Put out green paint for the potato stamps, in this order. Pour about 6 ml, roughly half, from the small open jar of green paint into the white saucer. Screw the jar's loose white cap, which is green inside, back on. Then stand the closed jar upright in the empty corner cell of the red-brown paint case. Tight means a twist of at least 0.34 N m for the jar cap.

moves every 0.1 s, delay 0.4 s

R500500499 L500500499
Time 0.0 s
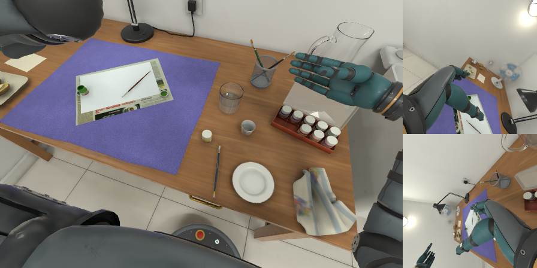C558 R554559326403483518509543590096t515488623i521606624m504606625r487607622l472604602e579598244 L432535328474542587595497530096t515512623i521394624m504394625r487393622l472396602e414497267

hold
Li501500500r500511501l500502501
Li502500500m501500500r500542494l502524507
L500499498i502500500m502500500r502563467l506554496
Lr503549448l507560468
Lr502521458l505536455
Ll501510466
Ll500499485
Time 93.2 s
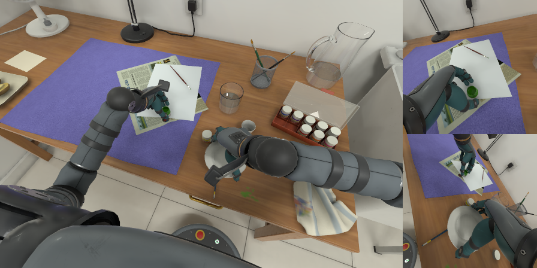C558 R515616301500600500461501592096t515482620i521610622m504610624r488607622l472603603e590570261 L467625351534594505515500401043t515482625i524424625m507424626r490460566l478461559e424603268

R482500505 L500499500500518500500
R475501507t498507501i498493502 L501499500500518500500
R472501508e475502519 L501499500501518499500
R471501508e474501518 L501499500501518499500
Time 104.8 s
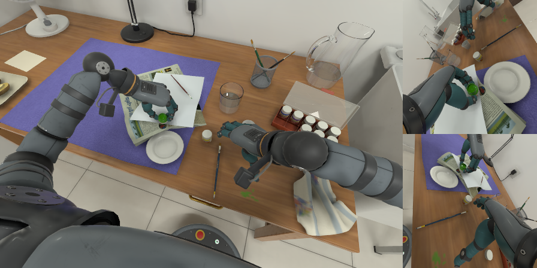C558 R523614301500600500448500586096t515470613i521623613m504623614r487624611l472618591e597569252 L468616336500600508400500491022t514472624i523434626m506436625r490458559l478460553e412587280

hold
hold
hold
hold
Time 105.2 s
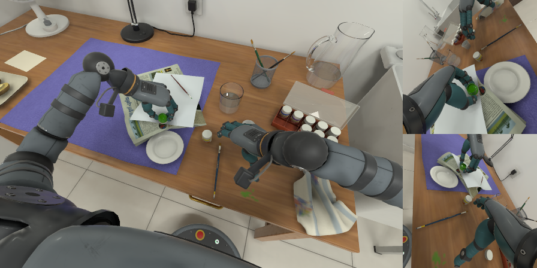C558 R523614301500600500448500586096t515470613i521623613m504623614r487624611l472618591e597569252 L468616336500600508400500491022t514472624i523434626m506436625r490458559l478460553e412587280

hold
hold
hold
hold
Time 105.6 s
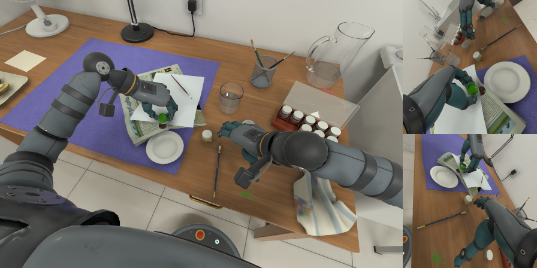C558 R523614301500600500448500586096t515470613i521623613m504623614r487624611l472618591e597569252 L468616336500600508400500491022t514472624i523434626m506436625r490458559l478460553e412587280

hold
hold
hold
hold
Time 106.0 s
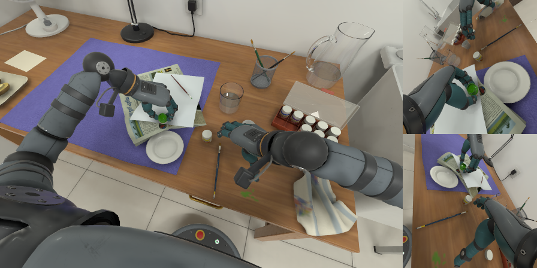C558 R523614301500600500448500586096t515470613i521623613m504623614r487624611l472618591e597569252 L468616336500600508400500491022t514472624i523434626m506436625r490458559l478460553e412587280

hold
hold
hold
hold
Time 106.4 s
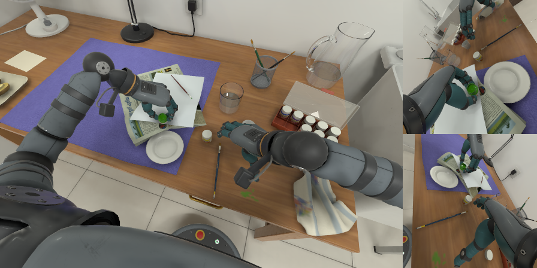C558 R523614301500600500448500586096t515470613i521623613m504623614r487624611l472618591e597569252 L468616336500600508400500491022t514472624i523434626m506436625r490458559l478460553e412587280

hold
hold
hold
hold
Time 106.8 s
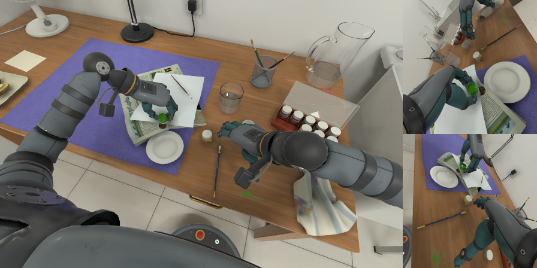C558 R523614301500600500448500586096t515470613i521623613m504623614r487624611l472618591e597569252 L468616336500600508400500491022t514472624i523434626m506436625r490458559l478460553e412587280

hold
hold
hold
hold
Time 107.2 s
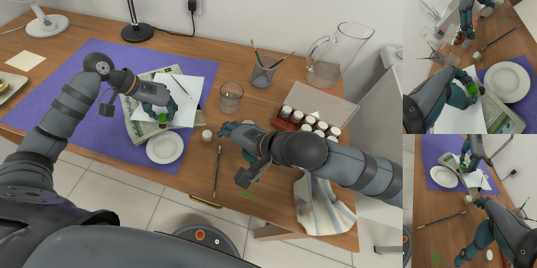C558 R523614301500600500448500586096t515470613i521623613m504623614r487624611l472618591e597569252 L468616336500600508400500491022t514472624i523434626m506436625r490458559l478460553e412587280

hold
hold
hold
hold
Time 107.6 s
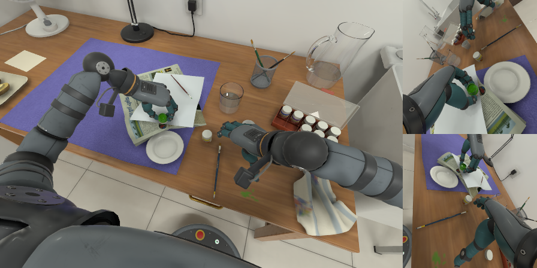C558 R523614301500600500448500586096t515470613i521623613m504623614r487624611l472618591e597569252 L468616336500600508400500491022t514472624i523434626m506436625r490458559l478460553e412587280

hold
hold
hold
hold
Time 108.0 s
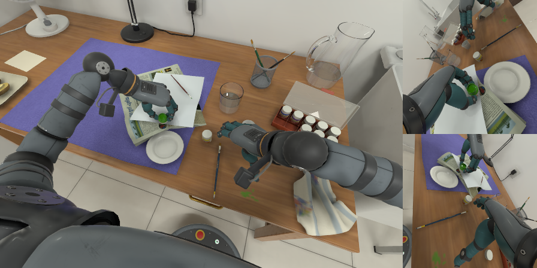C558 R523614301500600500448500586096t515470613i521623613m504623614r487624611l472618591e597569252 L468616336500600508400500491022t514472624i523434626m506436625r490458559l478460553e412587280

hold
hold
hold
hold
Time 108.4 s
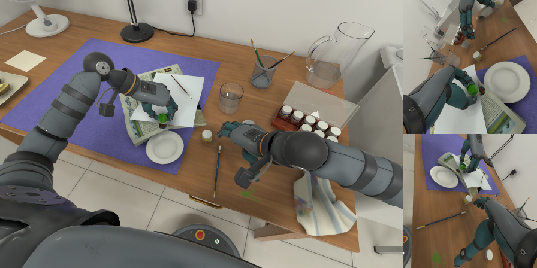C558 R523614301500600500448500586096t515470613i521623613m504623614r487624611l472618591e597569252 L468616336500600508400500491022t514472624i523434626m506436625r490458559l478460553e412587280

hold
hold
hold
hold
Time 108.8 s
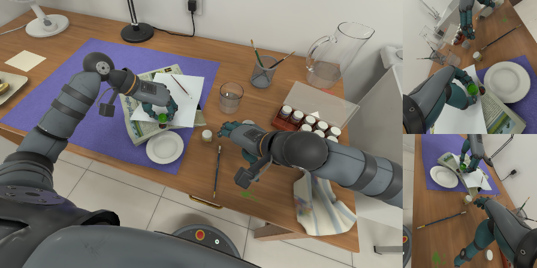C558 R523614301500600500448500586096t515470613i521623613m504623614r487624611l472618591e597569252 L468616336500600508400500491022t514472624i523434626m506436625r490458559l478460553e412587280

hold
hold
hold
hold
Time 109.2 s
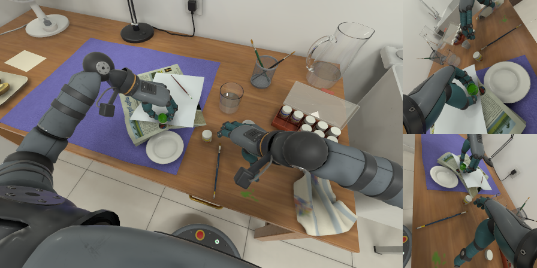C558 R523614301500600500448500586096t515470613i521623613m504623614r487624611l472618591e597569252 L468616336500600508400500491022t514472624i523434626m506436625r490458559l478460553e412587280

hold
hold
hold
hold
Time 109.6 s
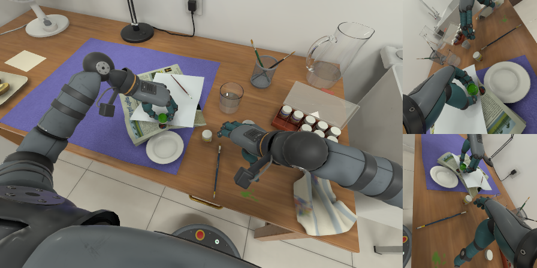C558 R523614301500600500448500586096t515470613i521623613m504623614r487624611l472618591e597569252 L468616336500600508400500491022t514472624i523434626m506436625r490458559l478460553e412587280

hold
hold
hold
hold
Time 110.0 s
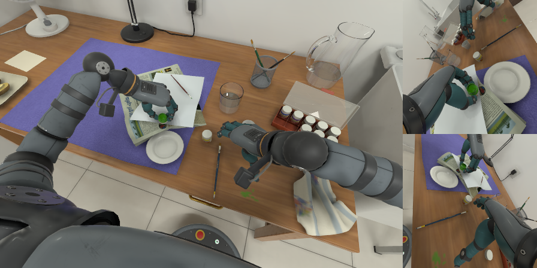C558 R523614301500600500448500586096t515470613i521623613m504623614r487624611l472618591e597569252 L468616336500600508400500491022t514472624i523434626m506436625r490458559l478460553e412587280

hold
hold
hold
hold
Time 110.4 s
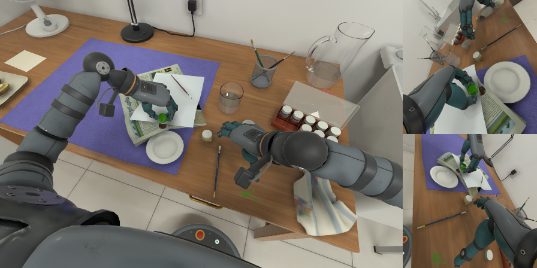C558 R523614301500600500448500586096t515470613i521623613m504623614r487624611l472618591e597569252 L468616336500600508400500491022t514472624i523434626m506436625r490458559l478460553e412587280

hold
hold
hold
hold
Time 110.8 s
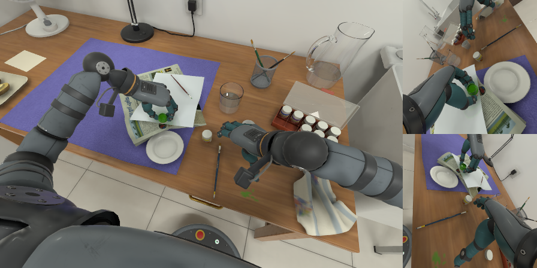C558 R523614301500600500448500586096t515470613i521623613m504623614r487624611l472618591e597569252 L468616336500600508400500491022t514472624i523434626m506436625r490458559l478460553e412587280

hold
hold
hold
hold
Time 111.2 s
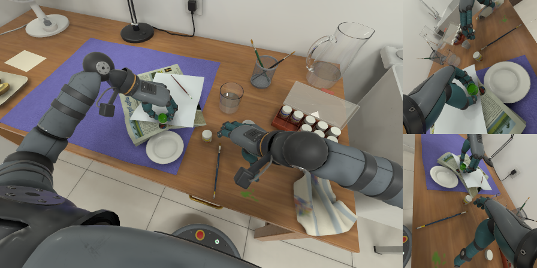C558 R523614301500600500448500586096t515470613i521623613m504623614r487624611l472618591e597569252 L468616336500600508400500491022t514472624i523434626m506436625r490458559l478460553e412587280

hold
hold
hold
hold
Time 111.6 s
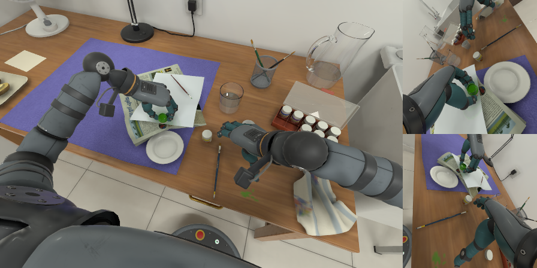C558 R523614301500600500448500586096t515470613i521623613m504623614r487624611l472618591e597569252 L468616336500600508400500491022t514472624i523434626m506436625r490458559l478460553e412587280

hold
hold
hold
hold
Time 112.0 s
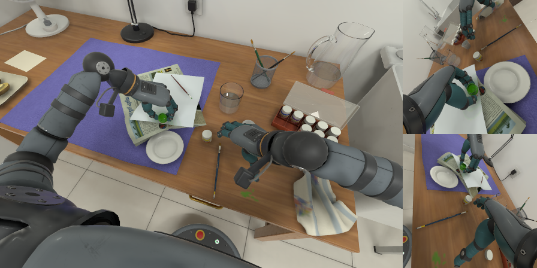C558 R523614301500600500448500586096t515470613i521623613m504623614r487624611l472618591e597569252 L468616336500600508400500491022t514472624i523434626m506436625r490458559l478460553e412587280

hold
hold
hold
hold
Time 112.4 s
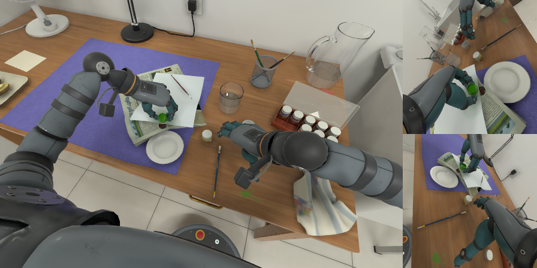C558 R523614301500600500448500586096t515470613i521623613m504623614r487624611l472618591e597569252 L468616336500600508400500491022t514472624i523434626m506436625r490458559l478460553e412587280

hold
hold
hold
hold
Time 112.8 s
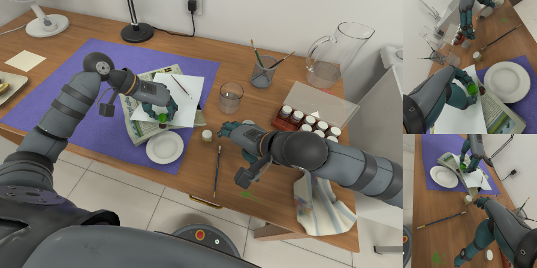C558 R523614301500600500448500586096t515470613i521623613m504623614r487624611l472618591e597569252 L468616336500600508400500491022t514472624i523434626m506436625r490458559l478460553e412587280

hold
L500499497502500500500
L501499494503500501500t501492499i500504499m500503499
L501500490505500501500
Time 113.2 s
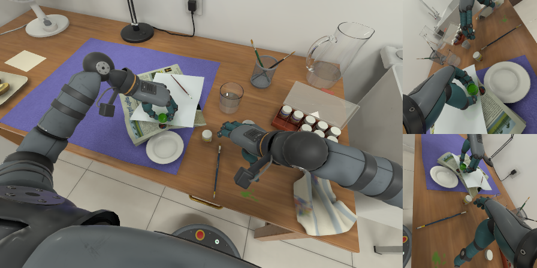C558 R523614301500600500448500586096t515470613i521623613m504623614r487624611l472618591e597569252 L468616336500600508400500491022t514472624i523434626m506436625r490458559l478460553e412587280

L501501488507500501500t501492498m500504499
L501500488507500500500i499505499
L502500489506500500500
L502500491504500501500
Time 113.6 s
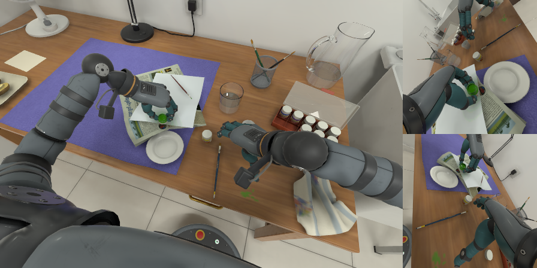C558 R523614301500600500448500586096t515470613i521623613m504623614r487624611l472618591e597569252 L468615335499599510400500491022t514472625i524434626m506436625r490458559l478460553e411587279

L501500494
L500499497501500500500
hold
hold
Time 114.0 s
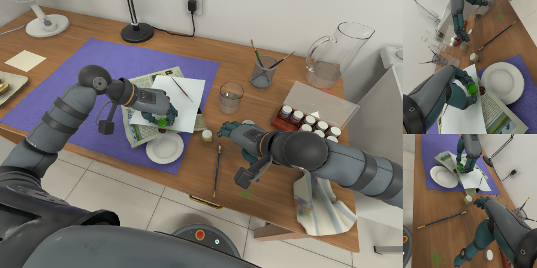C558 R523614301500600500448500586096t515470613i521623613m504623614r487624611l472618591e597569252 L469616331499598520400501491022t514472624i524434626m506437626r490458559l478460553e408587273

hold
hold
hold
hold
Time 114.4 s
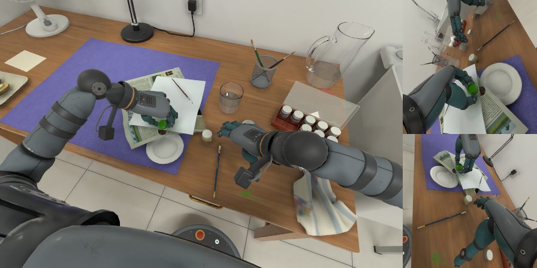C558 R523614301500600500448500586096t515470613i521623613m504623614r487624611l472618591e597569252 L469616330498597522400500491022t514472624i524434626m506437626r490458559l478460553e407587271

hold
hold
hold
hold
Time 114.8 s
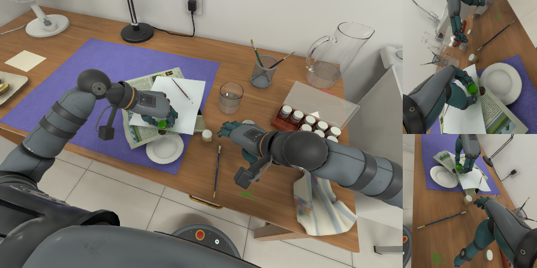C558 R523614301500600500448500586096t515470613i521623613m504623614r487624611l472618591e597569252 L469616330498597522400500491022t514472624i524434626m506437626r490458559l478460553e407587271

hold
hold
hold
hold
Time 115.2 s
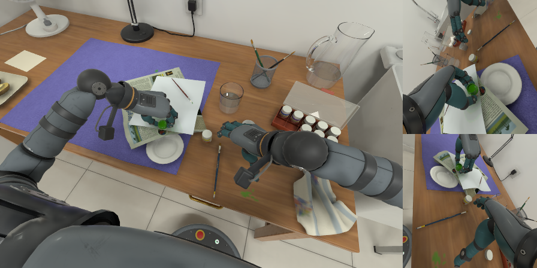C558 R523614301500600500448500586096t515470613i521623613m504623614r487624611l472618591e597569252 L469616330498597522400500491022t514472624i524434626m506437626r490458559l478460553e407587271

hold
hold
hold
hold
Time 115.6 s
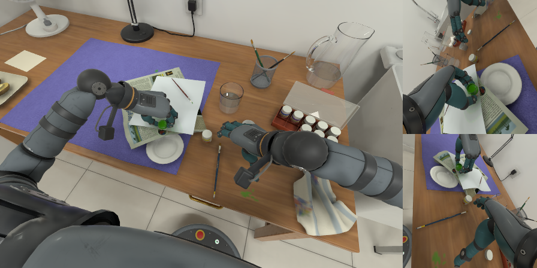C558 R523614301500600500448500586096t515470613i521623613m504623614r487624611l472618591e597569252 L469616330498597522400500491022t514472624i524434626m506437626r490458559l478460553e407587271

hold
hold
hold
hold
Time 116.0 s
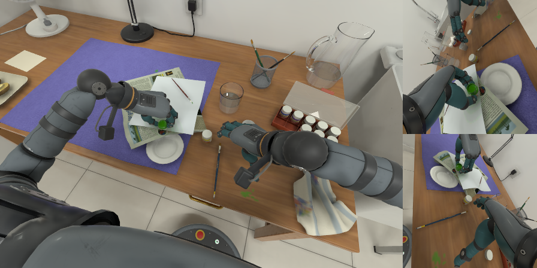C558 R523614301500600500448500586096t515470613i521623613m504623614r487624611l472618591e597569252 L469616330498597522400500491022t514472624i524434626m506437626r490458559l478460553e407587271

hold
hold
hold
hold
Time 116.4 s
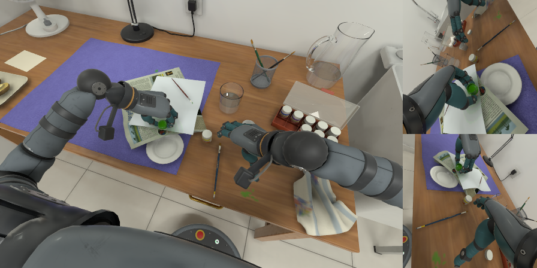C558 R523614301500600500448500586096t515470613i521623613m504623614r487624611l472618591e597569252 L469616330498597522400500491022t514472624i524434626m506437626r490458559l478460553e407587271

hold
hold
hold
hold
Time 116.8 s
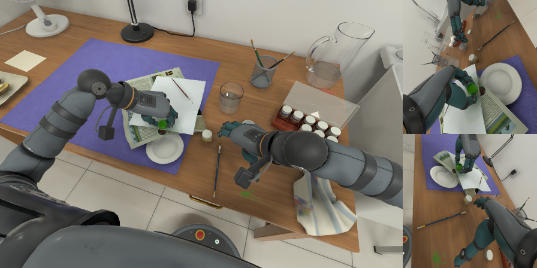C558 R523614301500600500448500586096t515470613i521623613m504623614r487624611l472618591e597569252 L469616330498597522400500491022t514472624i524434626m506437626r490458559l478460553e407587271

hold
hold
hold
hold
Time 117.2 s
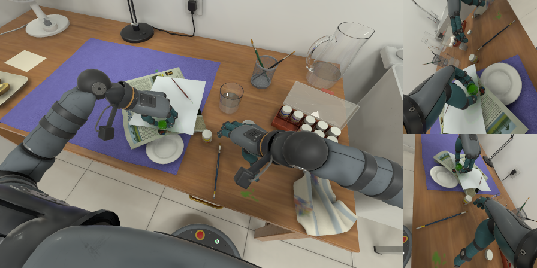C558 R523614301500600500448500586096t515470613i521623613m504623614r487624611l472618591e597569252 L469616330498597522400500491022t514472624i524434626m506437626r490458559l478460553e407587271

hold
hold
hold
hold
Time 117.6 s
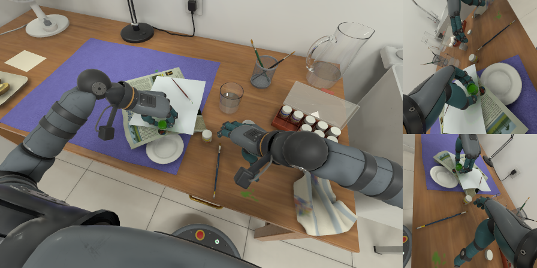C558 R523614301500600500448500586096t515470613i521623613m504623614r487624611l472618591e597569252 L469616330498597522400500491022t514472624i524434626m506437626r490458559l478460553e407587271

hold
hold
hold
hold
